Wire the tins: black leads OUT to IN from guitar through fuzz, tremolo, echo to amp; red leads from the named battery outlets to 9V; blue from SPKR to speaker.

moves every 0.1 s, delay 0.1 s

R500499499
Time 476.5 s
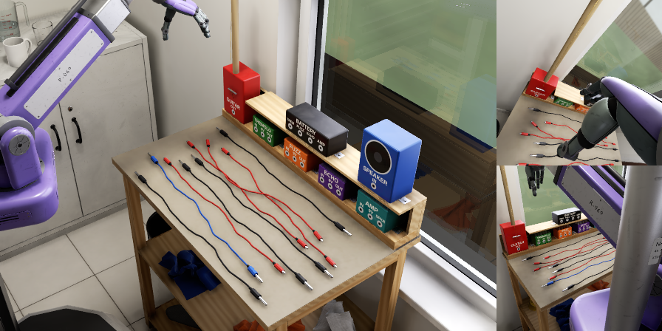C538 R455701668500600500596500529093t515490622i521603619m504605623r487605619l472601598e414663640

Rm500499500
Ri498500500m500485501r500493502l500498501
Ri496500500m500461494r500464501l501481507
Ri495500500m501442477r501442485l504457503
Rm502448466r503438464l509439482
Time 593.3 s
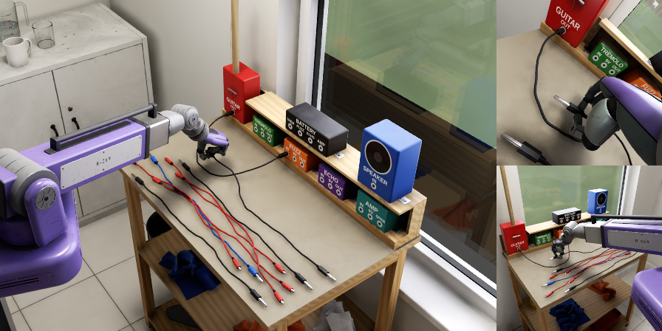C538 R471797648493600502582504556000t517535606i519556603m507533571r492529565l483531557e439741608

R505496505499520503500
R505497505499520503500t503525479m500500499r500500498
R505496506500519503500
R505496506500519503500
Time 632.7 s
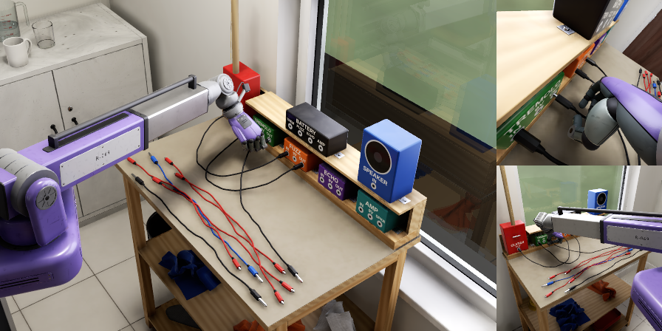C538 R504794657510597520566508426002t517532605i518563604m507536587r491531577l482532568e463740645

R500499499502504497500t500500499
R500500500503505496500
R501501500504506495500
R501500500504506496500
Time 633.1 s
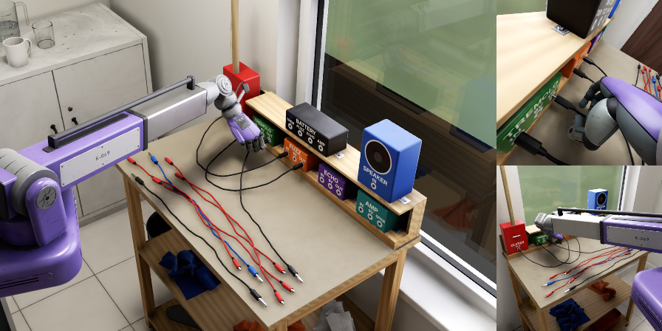C538 R504794657516596522562508422002t518532604i518563605m507536587r491532578l482532570e462741645

R501500500503505497500
hold
hold
hold
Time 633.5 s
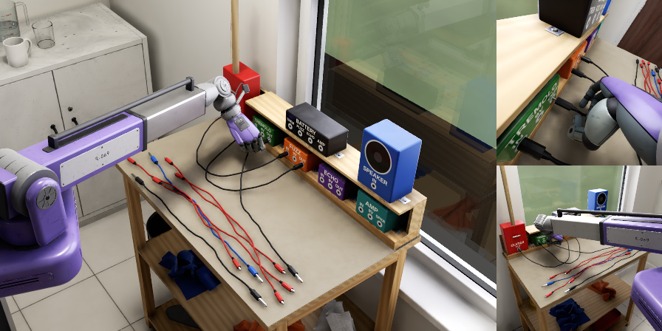C538 R505794658520595525558508419002t518532604i518563605m507536587r491532578l482532570e462742645

R502499500
R504500501t500502500i500499500
R505501501500500499500t500505500i500496499
R504501501
R502500501i501496499
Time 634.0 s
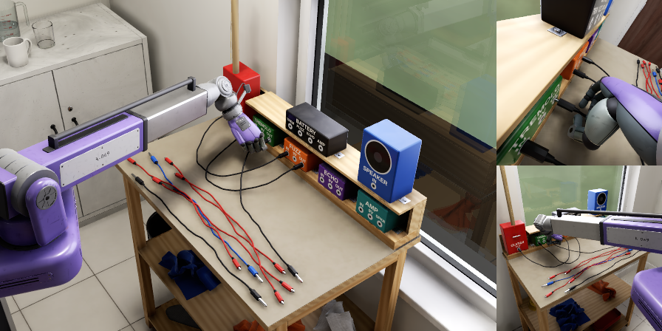C538 R506795658521595524558508419000t518534604i518562604m507536587r491532578l482532570e463742646

Rt500502500i501496499
R500499499t500497500i501496499
Rt500496500i500496499
Ri500496499
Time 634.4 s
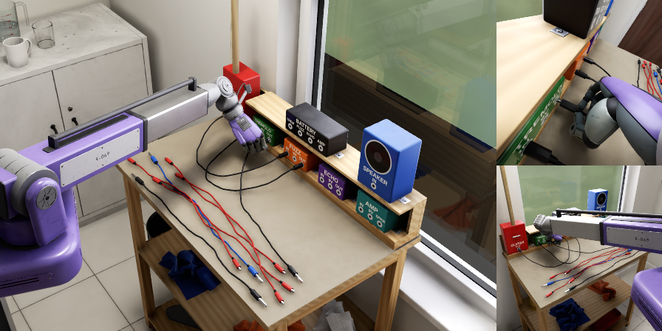C538 R507795659521595524558508419000t517537604i519557603m507536587r491532578l482532570e463743646

R500498500i500498500
R501498501t501506498i501496498m500500498r500499498l501500499
R503498502t501513494i502491494m500498496r500499496l501499497
R504498503500502500500t502517491i503487490m500498496l502499496
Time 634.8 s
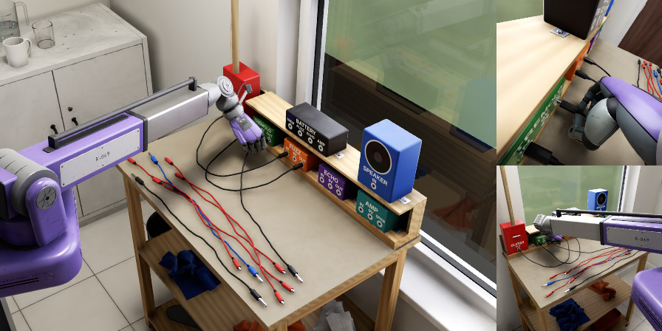C538 R507795659521595524558508419000t517534604i519555603m507536587r491532578l482532570e463743646

R505498503500504500500t503516491i503486490m500498496r500499496l502499496
R506499504500506500500m500498496r500499496l502500496
R506499504500507500500m500498496r500499496l501499496
R506499505500507500500t504515491i503486490m500499496r500499496l501499496
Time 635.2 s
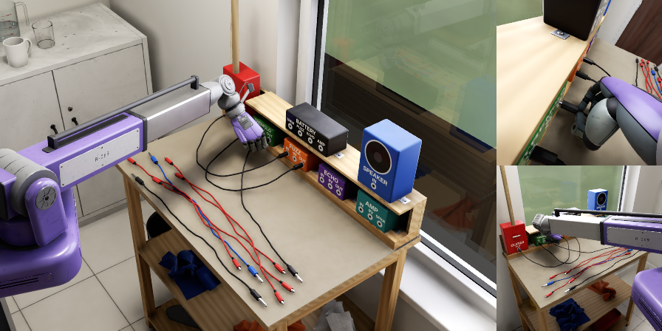C538 R509795660522595523554508416000t516538603i520554602m507534582r491530574l483531565e465743649

R506499504500506500500t504515490m500499496r500499496l501499496
R505499503500504500500m500499496r500499496
R505499503m500499496r500499496
Rm500499496r500499496l500501499
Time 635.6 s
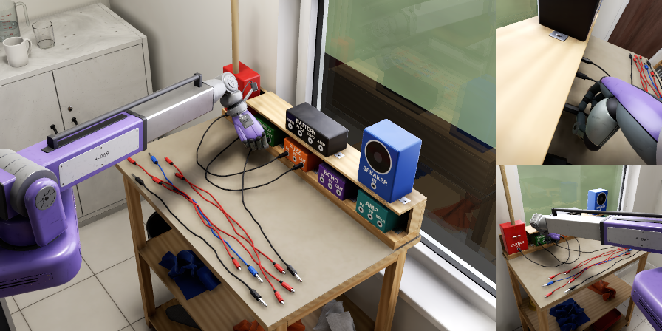C538 R509795660524595521547508412000t514539603i520554602m507532577r492529570l484530560e467743652

hold
Rm500500497r500500496l500501499
R504499502t505513492i503487491m500501499r500500498l500500501
R503499501t504506497i501495496m500501503r500500503l500501504
R502499501t503497501i499505501m500503511r500502509l499501511
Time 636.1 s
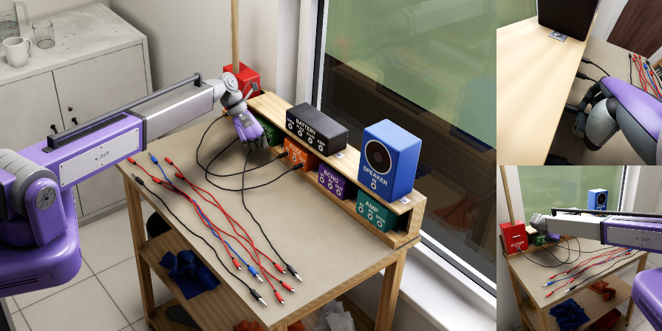C538 R509795660524595521546508412000t514539603i520554603m507532572r492528567l483530558e467743652

R501499500t503494501i499509502m500502509
R500497499t503493501i499509502r499502506l499501506
R499496498t503494501i499507502m499501503l500501504
R498493497t502496500i499502501m499501503r500501502
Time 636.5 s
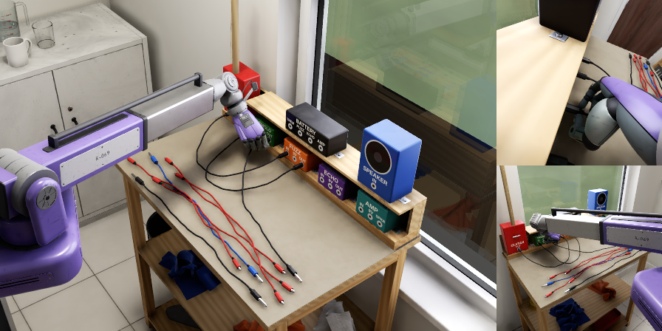C538 R510794661524595521547508412001t517533604i519563604m507534582r491530576l482532568e467742652

R497491496t501500500i500499500
R493488494500501500500t499497499i499502500m500501503l500501502
R488485490500502500500m500501503
R487485482499504501500t499498500
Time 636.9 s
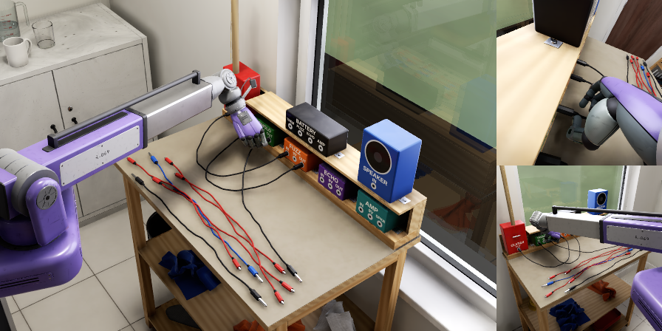C538 R508791659524595521546508412005t518530604i518565605m506535585r492531578l482532570e466740651

R493490472499506501500i500501500m500501501
R500495461498509501500
R504498451498512501500
R506500447497514502500
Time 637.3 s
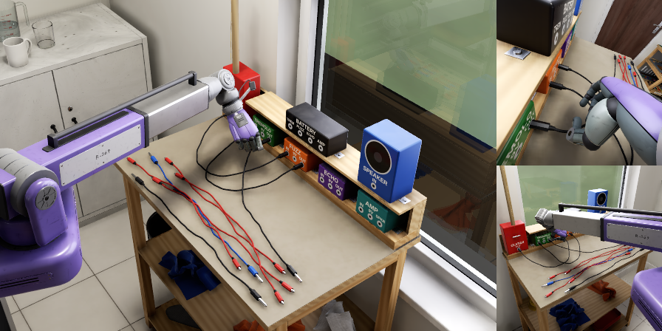C538 R506788646525595517537507407008t517529604i518567605m506536586r492531578l482532570e464736644

R507502445497515502500
R508502444497515503500
R508502444497515503500
R508502443497515503500
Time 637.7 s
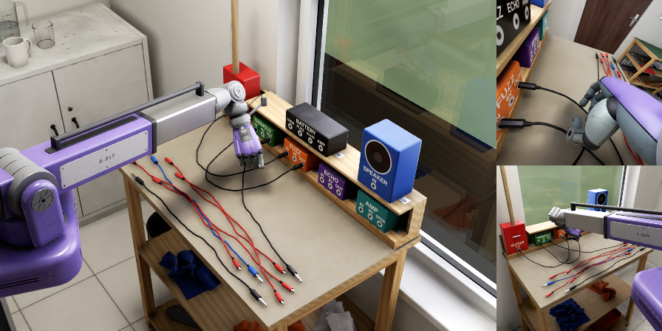C538 R509789624524597508517504402008t517529604i518567605m506536586r492531578l482532570e470737630

R508502444497514502500
R508502444497514502500
R508502444497515503500
R508502444498515503500
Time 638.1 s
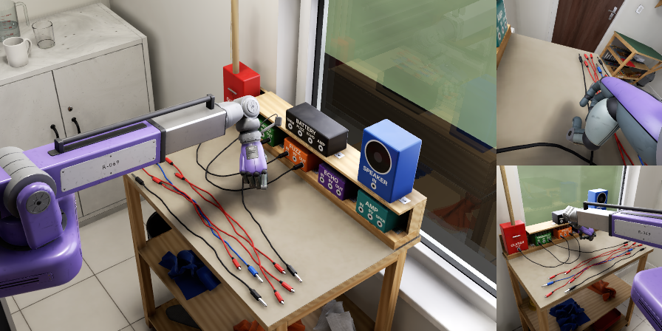C538 R512790601522598500497501400008t517529604i518567605m506536586r492531578l482532570e479738614

R508502443498515503500
R508502443498515503500
R508502443498515503500
R508502445499515503500
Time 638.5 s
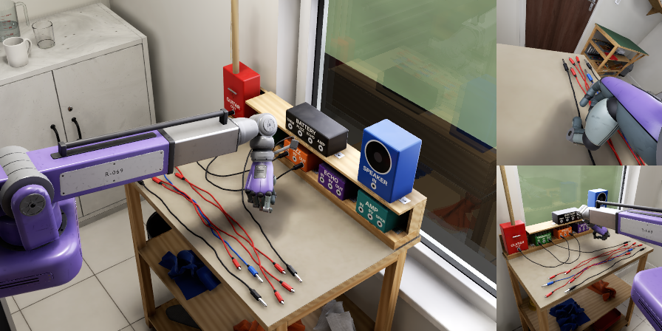C538 R516791578517598494476498403008t517529604i518567605m506536586r492531578l482532570e488739597

R508502444499515504500
R509502443499515504500
R509503443498514503500
R508504449499513503500
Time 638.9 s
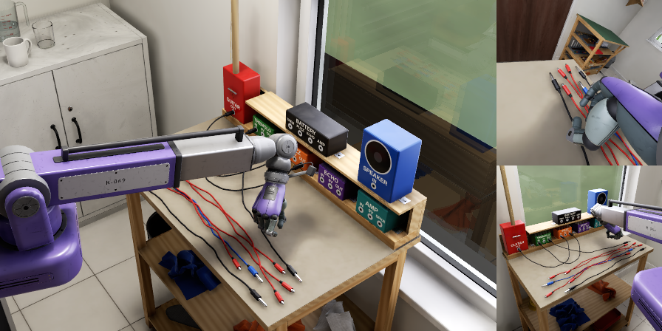C538 R519792555510599490456496410008t517529604i518567605m506536586r492531578l482532570e499740578

R507505456499512503500
R507508467499509502500
R507512479499505501500
R505511490500502500500
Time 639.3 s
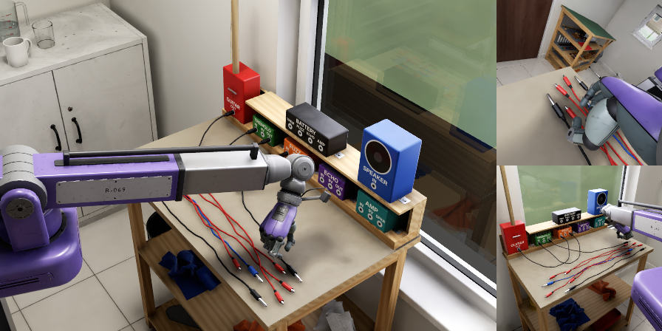C538 R522795539505599488443493418008t517529604i518567605m506536586r492531578l482532570e508743563

R503506496500501500500
hold
hold
R499499500
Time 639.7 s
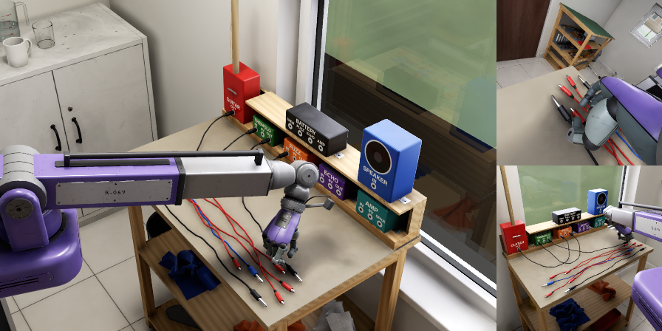C538 R523798537504599488442493419008t517529604i518567605m506536586r492531578l482532570e511746561

hold
hold
R499499500
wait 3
R499500499500502500500
R500501500500504500500
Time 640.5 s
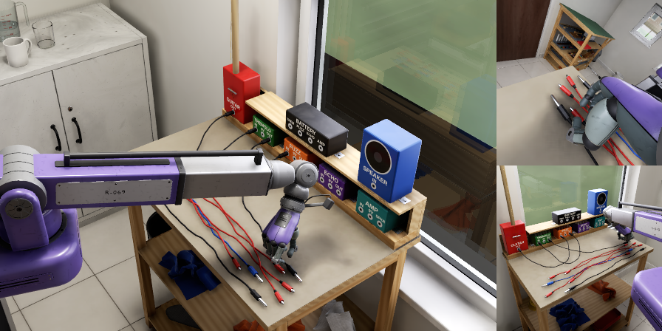C538 R523798538504599488442493419008t517529604i518567605m506536586r492531578l482532570e510746561

R501502500500507500500
R502502500500508500500
R502502500500509500500
R501503500500508499500
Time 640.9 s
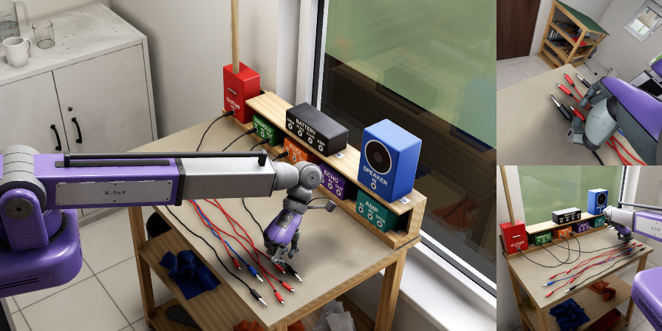C538 R524799538503599487436493424008t517529604i518567605m506536586r492531578l482532570e513747561

R502506498
R504509495
R504511495
R502511497
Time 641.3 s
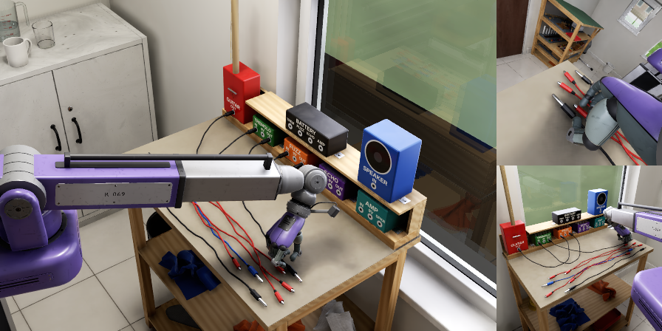C538 R525801537503599487430493429008t517529604i518567605m506536586r492531578l482532570e516749559

R500509498
R500508499501500500500t500502500i500499501
R502507500t500502499
R504506502t501504498i500500501m500499497r500499497l501499498
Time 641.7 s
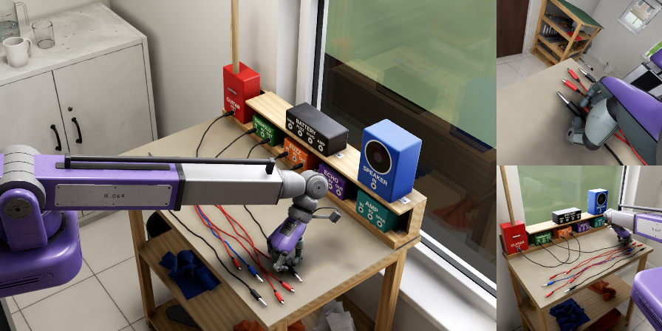C538 R526805537503599487430493429005t517529604i519562602m506536586r492531578l482532570e517752559

Rt501505498i500500502m500498496r500499496l501499496
R501501500t500501500i499501501m500500501r499500500l500500501
R500500499500500500500t500499502
Rt500500502i499501501
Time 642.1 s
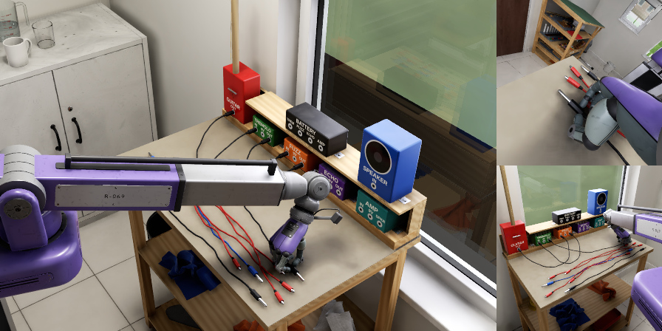C538 R527806537503599488430493429000t517533602i519562604m506535584r492531576l482532568e518753559

Rt500503502
Rt500504501
hold
R499501499t500500501
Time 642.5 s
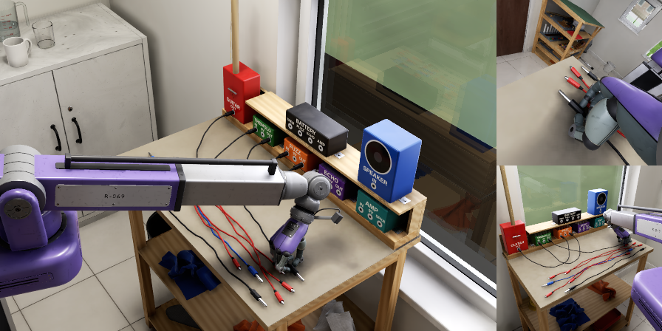C538 R527806537503599488430493429000t517535603i518563605m506536587r491531578l481532570e519753559

Rt501500500i501496498m500500498r500500498l501500499
Rt501501499i501495497m500498496r501499496l502499496
Ri501496498m500498496
Rt501503500i501496499m500498496r500499496l502499496
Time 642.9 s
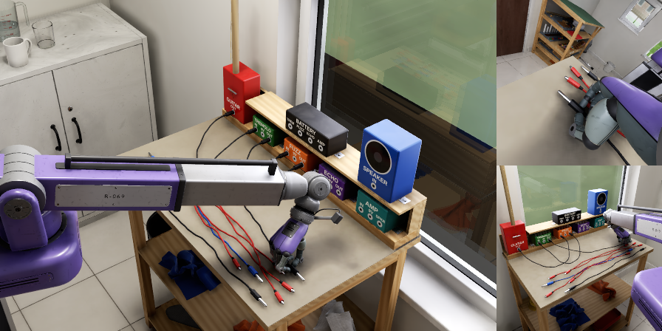C538 R527806537503599488430493429000t517536603i519562604m506536585r491531577l482532569e519753559

Ri500497499m500498496r500499496l501499496
Rm500498496r500499496
Ri500497499m500499496r500499496l501500497
Rm500499496r500499496l501500497
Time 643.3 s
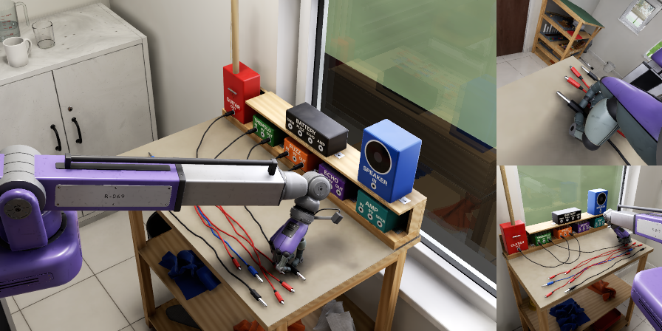C538 R527806537503599488430493429000t517536603i518561604m507533580r492530573l483530564e519753559

hold
Rt501503499i501496498m500500497r500499496l501500498
hold
R499500499t501510496i502491495r500500498l500501500
R499498499t502518490i503483489r500501498l500501501
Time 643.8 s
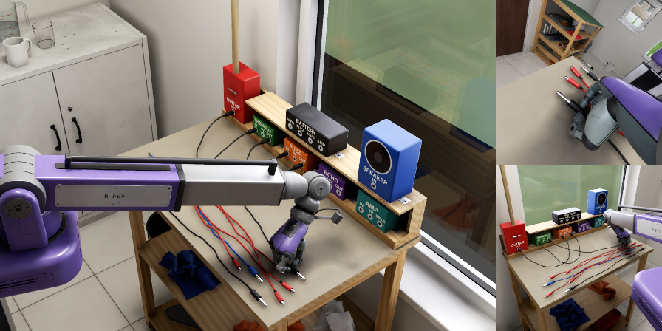C538 R527806537503599488430493429000t517536603i519561604m507532575r492528568l484530560e519753559

R499495499t504524484i505478483m500500498l500501500
R499491499m500500497r500500497l501500499
R498486501501499499500t505524483i504478483m500500497r500500496l501500498
R495481504502497497500m500500497
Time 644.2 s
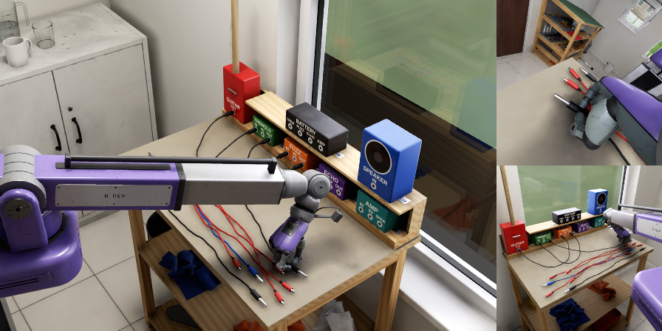C538 R527804537503599488430493428000t517538603i519559603m507533573r492529567l483531559e518752559

R494480510503493496500r500500497
R495483516505488495500
R498488521507485496500
R499492523508483496500
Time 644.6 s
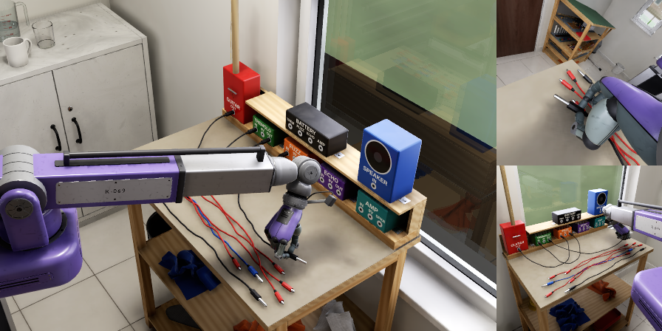C538 R525797543510599494440501420000t516538603i519559604m507533571r492529565l483531557e512744562

R501496524508482496500
R501496525509482495500
R501496525510483496500
R500496525510483496500
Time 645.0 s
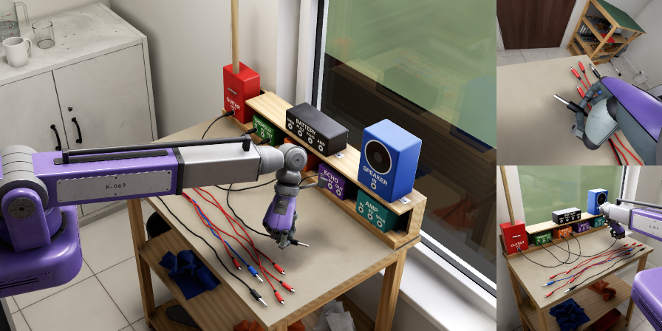C538 R526795553515598509461514409000t516538604i519559604m507533571r492529565l483531557e504739567

R501496525510483497500t506524481i505479483m500500499r499500498
R501496525510482498500
R501496525510482498500
R501497525511483499500
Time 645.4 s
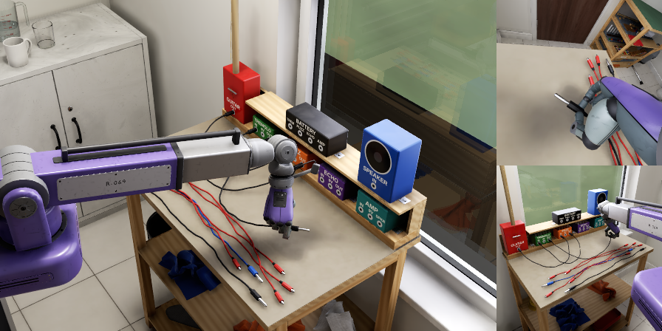C538 R527794565514596526485528405000t517538603i519559604m507533570r492529565l483531557e498736569

R501497526511483499500
R502496525511483500500
R501496525510482501500
R502496524510482501500
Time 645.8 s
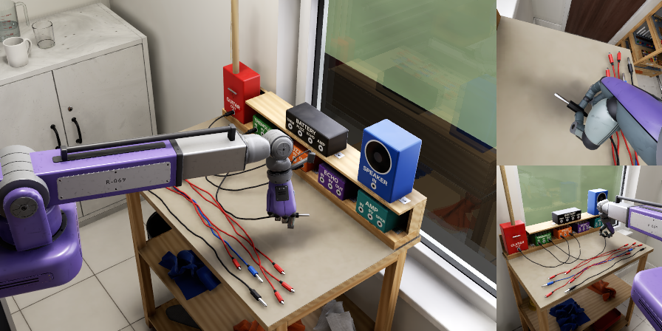C538 R527793576506591542508542409000t517538603i519559604m507533570r492529564l483531557e495733570

R502497525510483502500
R502497525511483503500
R502497525510483503500
R502496524510482504500
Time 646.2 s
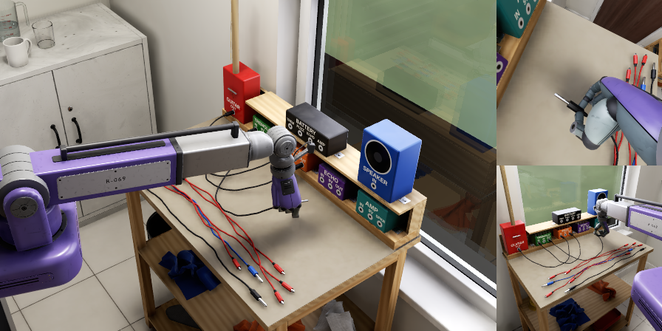C538 R528792588491584554528554421000t517538603i519559604m507533570r492529564l483531557e497732572

R503498523509483504500t505524480i505479484
R506500520508485504500
R509503517507488504500
R511506513505492503500
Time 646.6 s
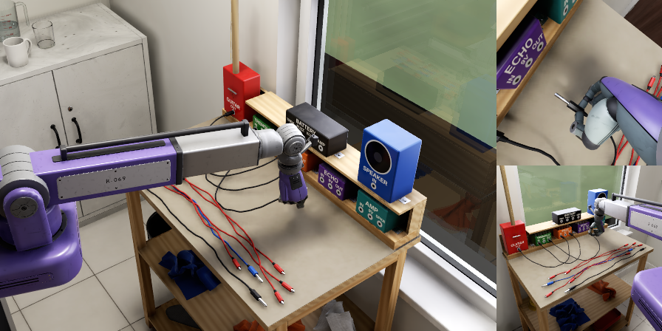C538 R529791597473577559541564435000t517538603i519560604m507533570r492529564l483531557e503732574

R510506508503496501500
hold
hold
R499498499500500500500
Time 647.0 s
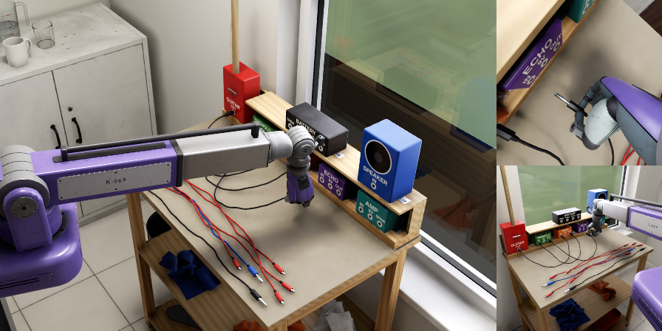C538 R532793600468574560543567440000t517538603i519560604m507533570r492529564l483531557e509735576

hold
R500499500499500499500
R503501503496501493500
R506502507494502487500
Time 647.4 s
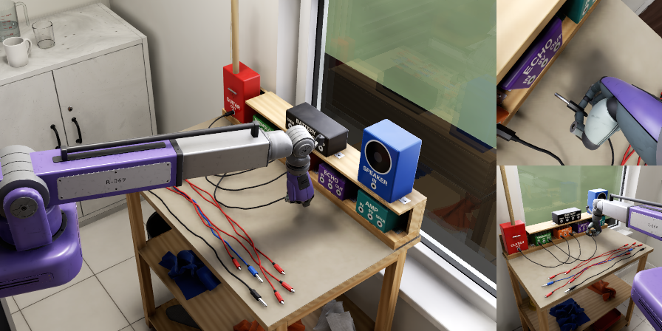C538 R532793601469575559544566439000t517538603i519560604m507533570r492529564l483531557e509735576

R509502510493502485500
R511501512494502487500
R512501510495501490500
R510501509497501493500
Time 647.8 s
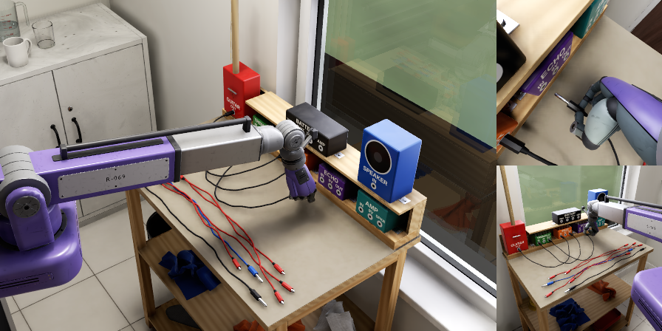C538 R537795605485584552553551433000t517538603i519560604m507533570r492529564l483531557e504736583

R508500505
R505499503
R505499503500500499500
R504499503
